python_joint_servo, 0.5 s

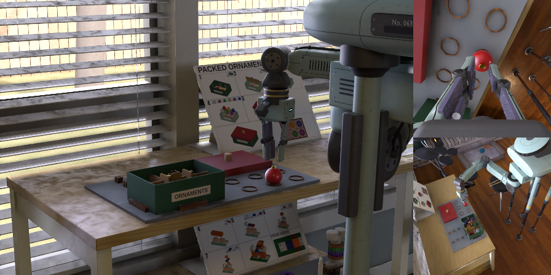R joints 73 103 -83 105 104 -93 103, 681 -154 92, 0 0 -100, -93 -36 0, 22. Torso joints 607. Base. Camera -664 948 558, 81 -54 -24, -55 -83 0
arm.servo_j([1.271, 1.789, -1.447, 1.839, 1.815, -1.628, 1.793])
arm.gripper.move(0.022)
torso.move(0.607)
base.move(0.000, 0.000, 0.000)

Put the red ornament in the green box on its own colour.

arm.servo_j([1.268, 1.762, -1.457, 1.847, 1.788, -1.624, 1.696])
